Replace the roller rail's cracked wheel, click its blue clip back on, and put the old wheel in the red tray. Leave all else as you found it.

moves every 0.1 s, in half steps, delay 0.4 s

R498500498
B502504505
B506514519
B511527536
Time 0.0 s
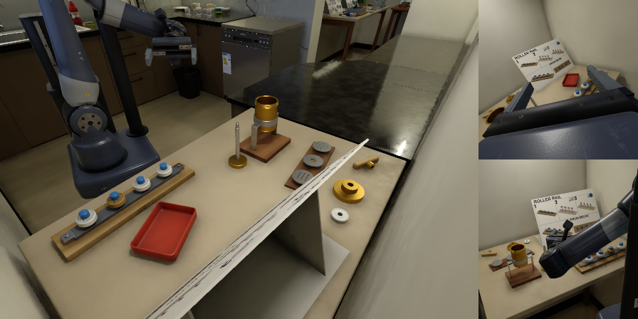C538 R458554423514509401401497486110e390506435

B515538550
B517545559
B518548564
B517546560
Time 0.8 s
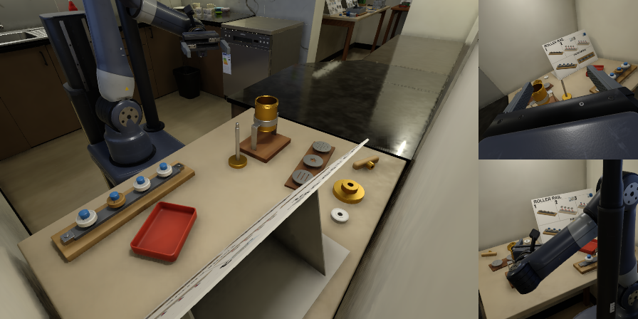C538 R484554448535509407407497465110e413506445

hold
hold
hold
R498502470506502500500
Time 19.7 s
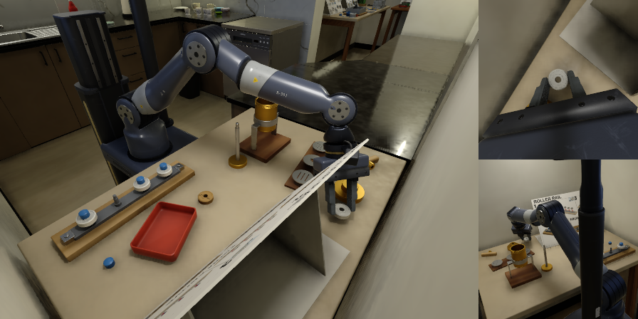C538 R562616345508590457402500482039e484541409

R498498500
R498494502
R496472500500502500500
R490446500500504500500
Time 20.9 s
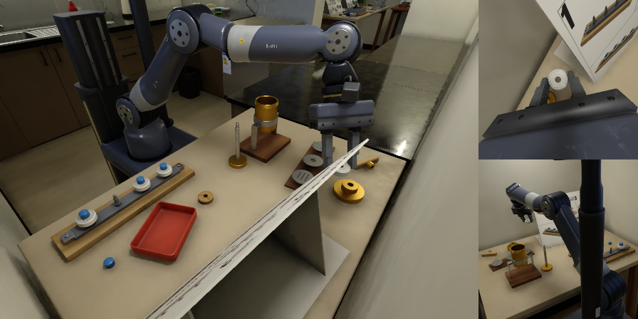C538 R552584346505590456401500489039e474530412

R392510504500506500500
R394514504500506500500
R394514504502506502500
R394514506502506502500
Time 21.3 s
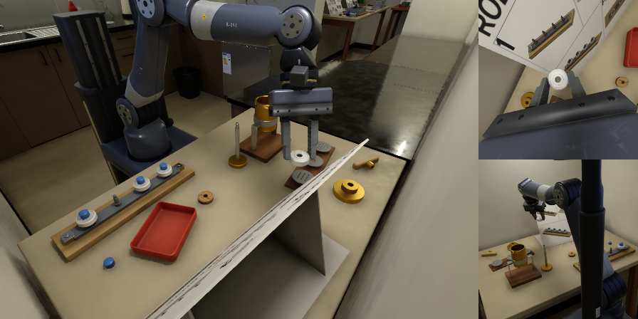C538 R530580347503590456400500493039e457517418

R394514506500506500500
R394516504500506500500
R394516504500506500500
R394516504500506502500
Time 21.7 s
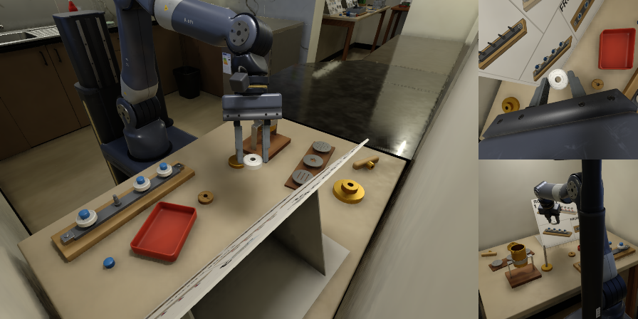C538 R507582347501590456400500497039e441509425

R394518506500506502500
R396520504500506502500
R396520504500506502500
R394520504500508500500
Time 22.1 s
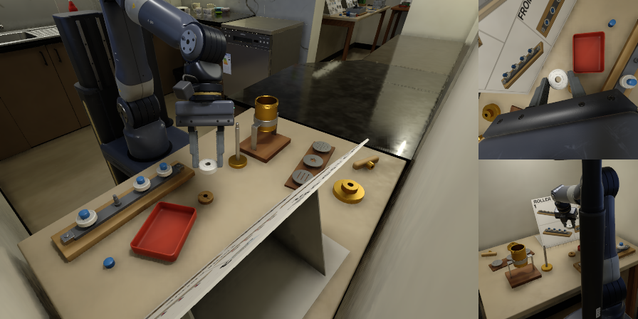C538 R484586348500590456400501501039e428506433

R398522504500506500500
R398528504500506502500
R402532504500506502500
R410536504500506502500
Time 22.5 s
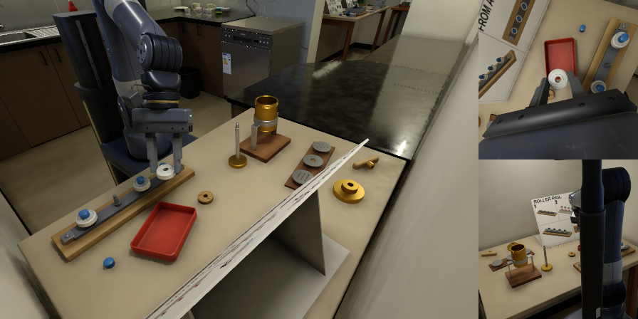C538 R461590349498590456400500505039e419505441

R436540502
R464538500500504502500
R486524500
hold
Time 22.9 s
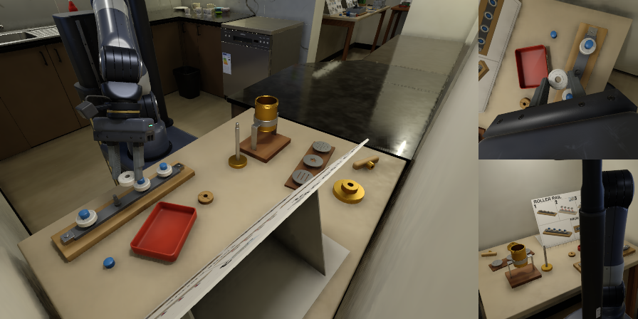C538 R439596350496590457400501510039e417505448

hold
hold
hold
hold
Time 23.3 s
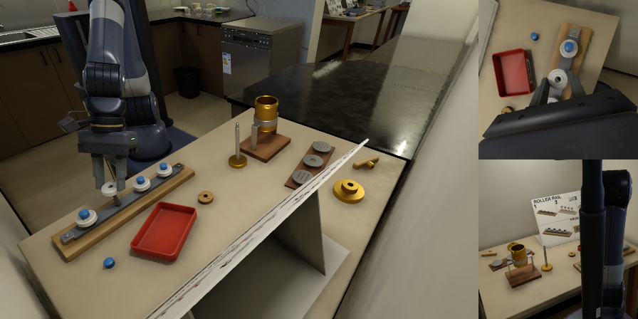C538 R430603351494590457401500513039e418505447

R502500498
R502502498
hold
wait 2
R500510500
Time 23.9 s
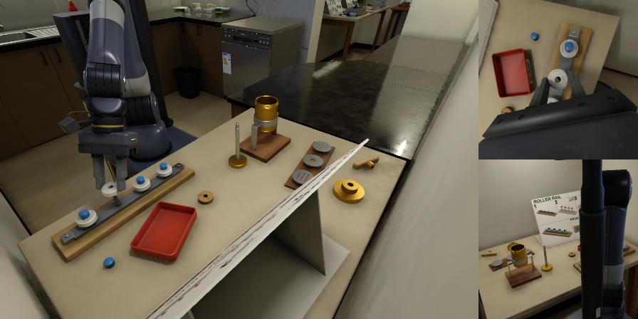C538 R430603351494590457401500513039e418505446

R498522500
R498528500
R500528500
R500528500
R500524500
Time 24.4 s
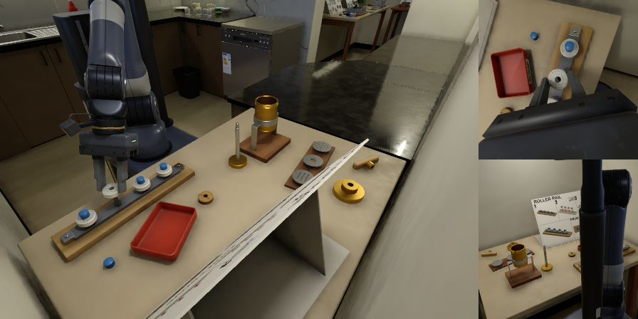C538 R430605351494590457401500513039e418505446

R500514500
hold
hold
R500502500500500500514
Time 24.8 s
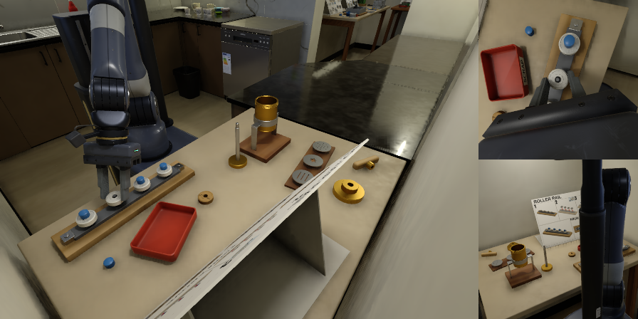C538 R430612351494590457401500513039e419505441

R500502500500500500511
hold
hold
hold
hold
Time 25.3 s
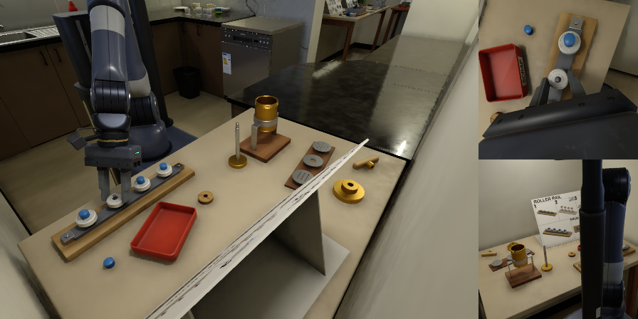C538 R430612351494590456401500513039e419505440

R500476500
R500448498
R502426490504500498500
R504424476508500498494
R510458446508500500500
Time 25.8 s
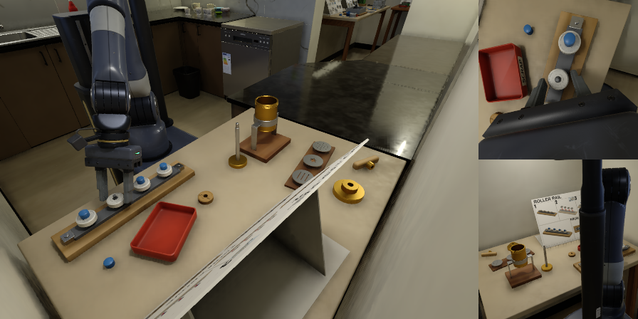C538 R430613351494590456401500513050e419505440

R516506418508500500500
R518536406510500498500
R518546408508500498492
R518550412508500500500
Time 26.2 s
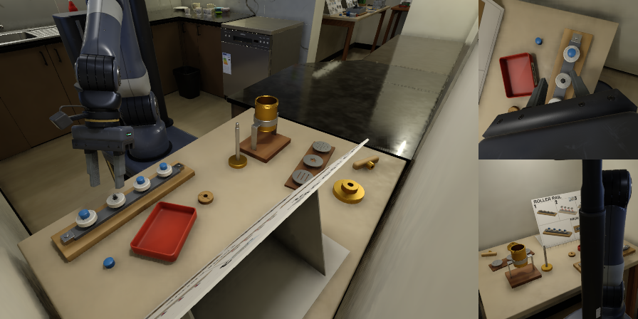C538 R431597347495591459401500513044e418505446

R516552420508500500500
R512548442
R506540464502498498500
R502520486
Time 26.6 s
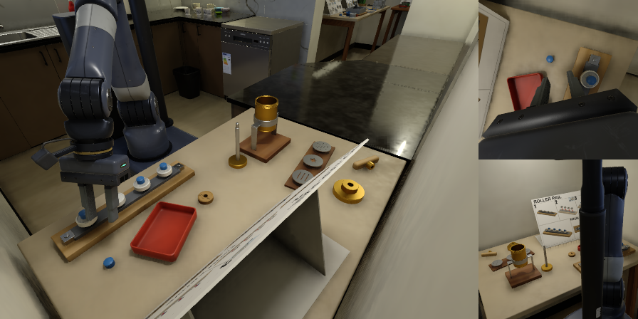C538 R434604330496594465401500513036e422507423

R500506496
hold
hold
hold
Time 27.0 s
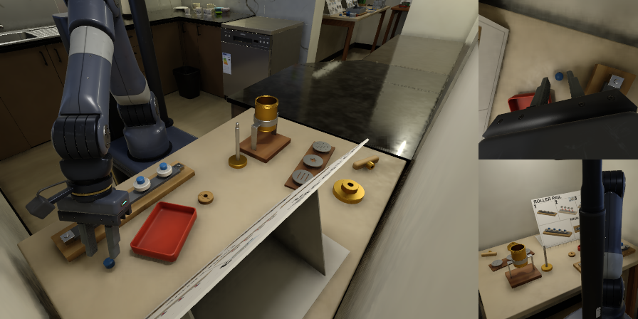C538 R437615316497595470401500512036e426513406

hold
R500498502
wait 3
R500514500500500500493
R498528500
R498532502
R500526502
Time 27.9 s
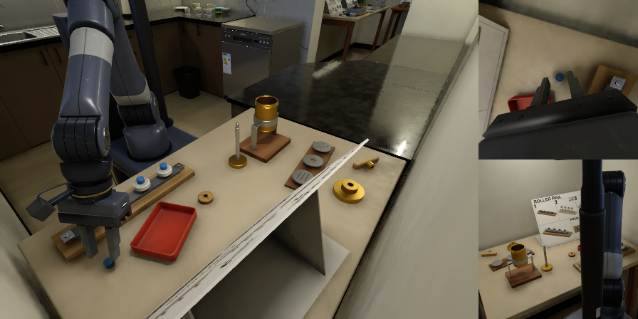C538 R437615316497595470401500512036e426513405

R500516502
hold
hold
R500498500500500500479
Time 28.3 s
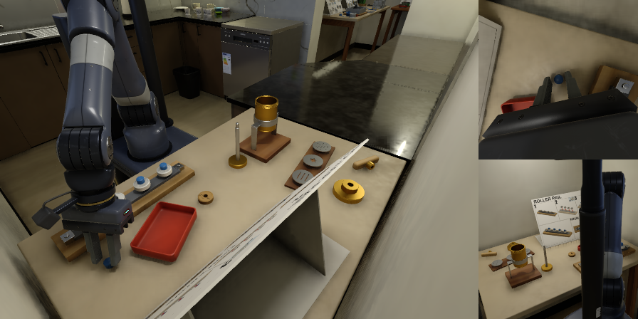C538 R437621316497595470401500512029e426514402

hold
hold
hold
hold
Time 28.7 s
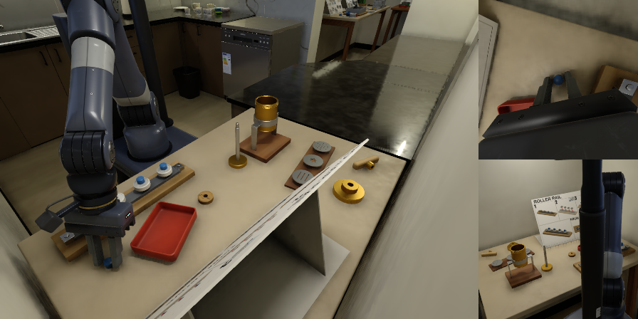C538 R437622316497595470401500512029e426515401

hold
R498480512
R494458526
R490448552
R484450574
R482450586
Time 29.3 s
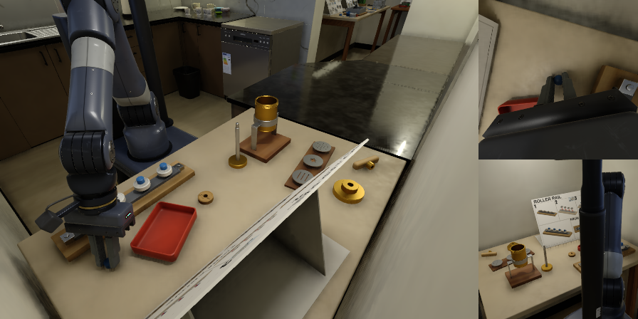C538 R437622316497595470401500512018e426515401

R482454590
R482460590
R484468582
R488486564
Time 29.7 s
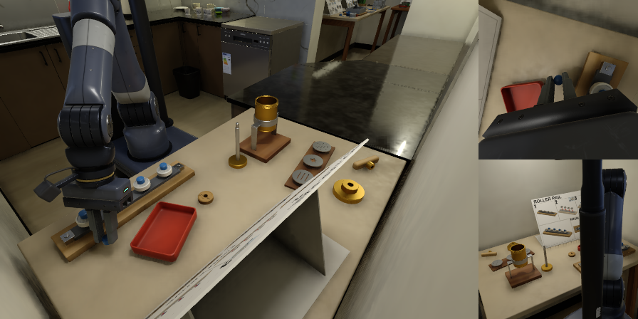C538 R435612326497595469401500512018e424509415

R492504540
R496510518
R498504504
hold
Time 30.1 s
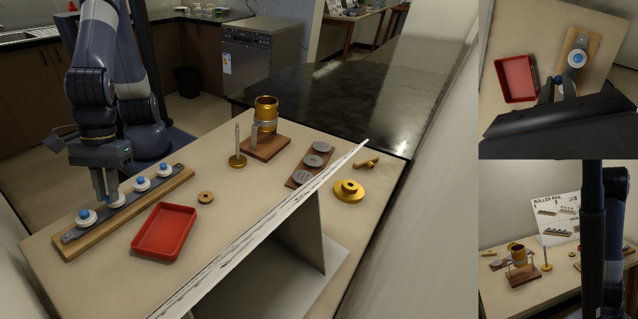C538 R431603345497595469401501512018e420505436

hold
hold
hold
hold
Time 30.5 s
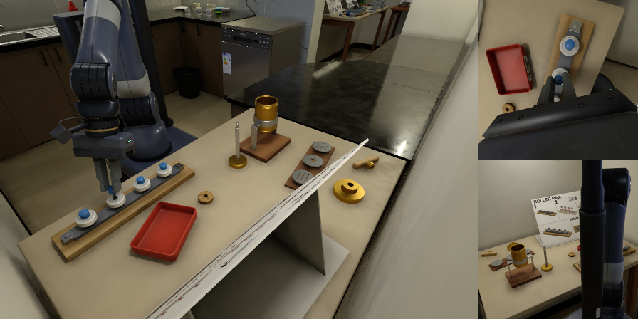C538 R430604350497595470401500512018e419505441

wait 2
R500508500
R500514500
R500516500
R500514500
R500514500
R500512500
R500510500
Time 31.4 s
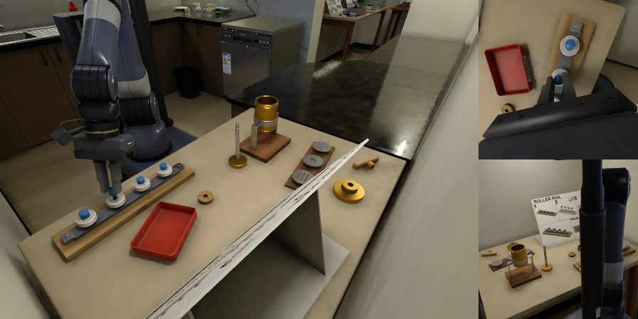C538 R430605350497595470401500512018e419505440

hold
hold
R500504498
R500510498
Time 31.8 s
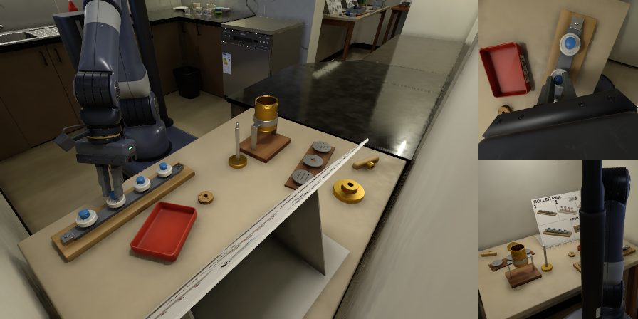C538 R430608350497595470401500512018e419505438

R500512498
R500512498
R500510498
R500508498
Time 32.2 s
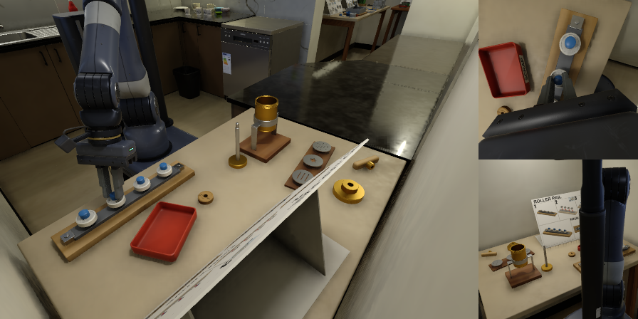C538 R430609350497595470401500512018e420505438

R500504498
R500500498
R500498498
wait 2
R500498498500500500514
R500498498500500500511
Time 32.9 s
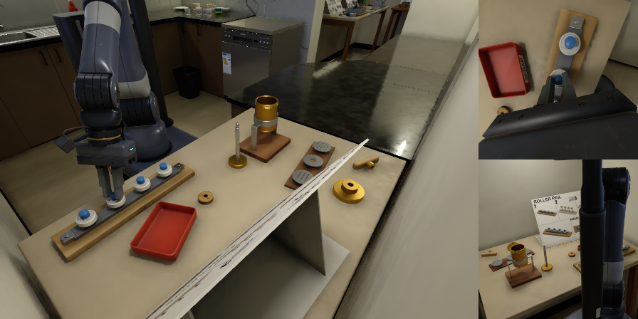C538 R430609350497595470401500512018e420505438

hold
hold
hold
hold
R500478502
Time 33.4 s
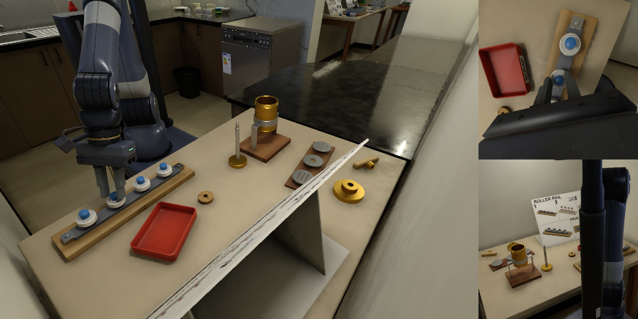C538 R430609350497595470401500512028e420505437

R506454502498496500506
R530446506498488500500
R556454512500480500509
R578482516498474500500
R590510518498474500505
R596528518498474500500
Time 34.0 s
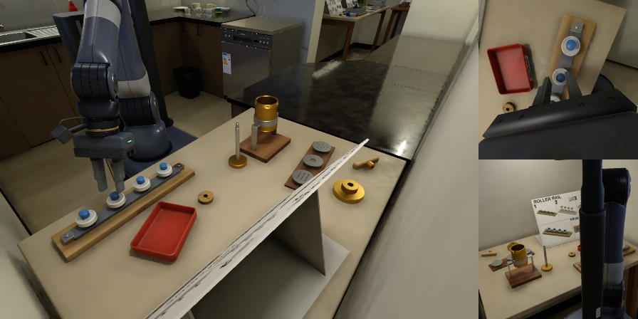C538 R431602350497595469400501510034e419505441

R598532518498474498505
R596534520500472498500
R594534520500474498507
R592536518498474498500
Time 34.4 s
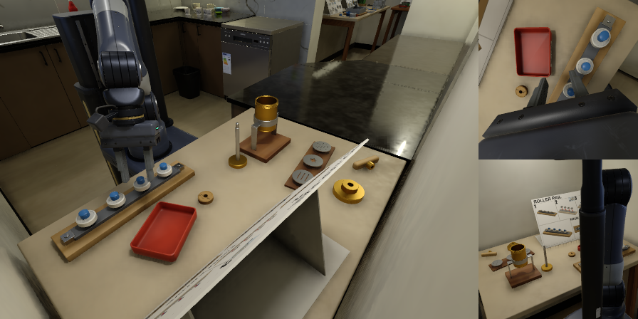C538 R449600354502595468400500492044e418505443

R586538518498476498500
R562536514498482498500
R538532508500488498500
R516520504
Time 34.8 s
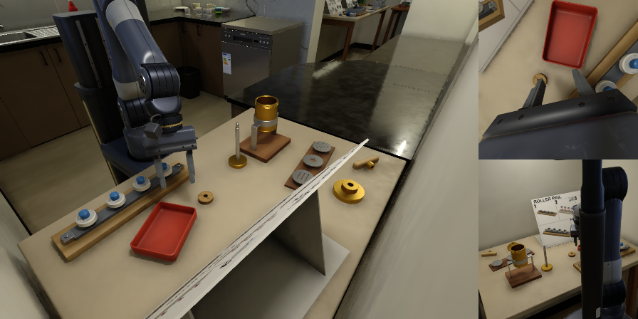C538 R467606357508594468403500475056e422505437

R504506500500498500500
hold
hold
hold
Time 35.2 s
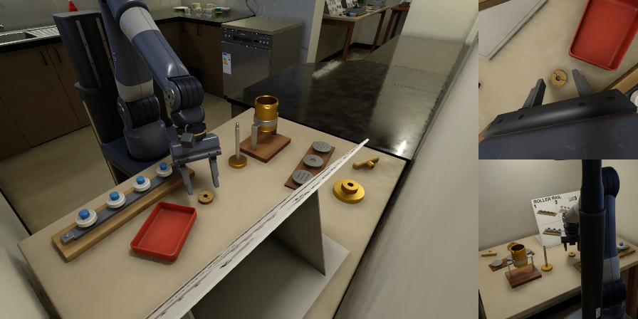C538 R481614361513594469408500461056e429506430

hold
hold
R498500500
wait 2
R500514502500500500494
R500530502
R500534502
R500526502
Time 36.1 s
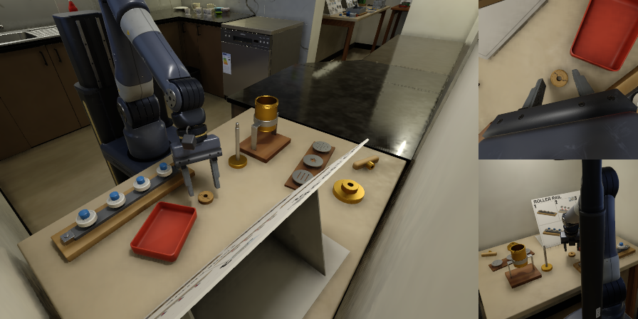C538 R481615360513594469408500461056e430506430

R500514500
hold
R498500500
R498500500500500498476
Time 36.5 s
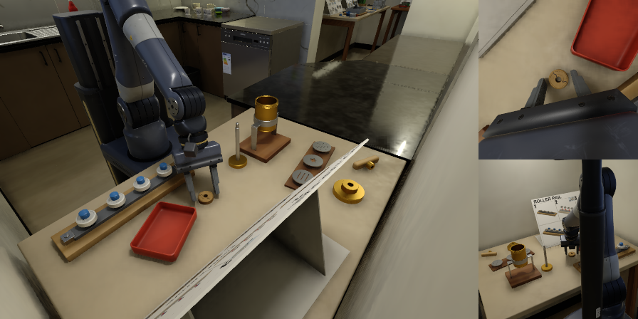C538 R481620361513594469408500461050e432507427

hold
hold
hold
hold
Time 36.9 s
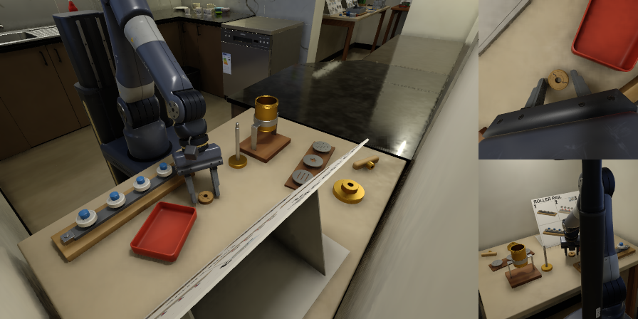C538 R481622361513594468408500461049e433507426

hold
R498476498500502500500
R492450492500506500500
R478434472500512500500
R464434452500518500500
R452446436500520502500
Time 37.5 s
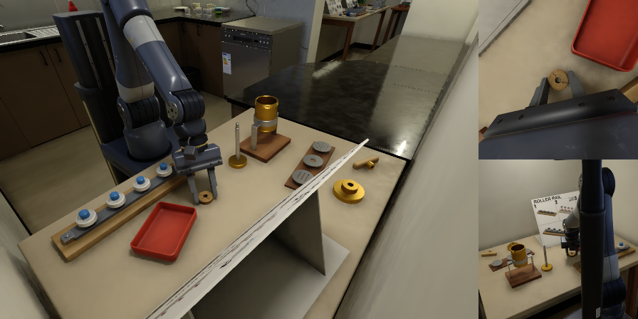C538 R481621361514594469408500461039e433507426

R446458426500520502500
R442470422500520500500
R444478426498518500500
R458496446498514502500
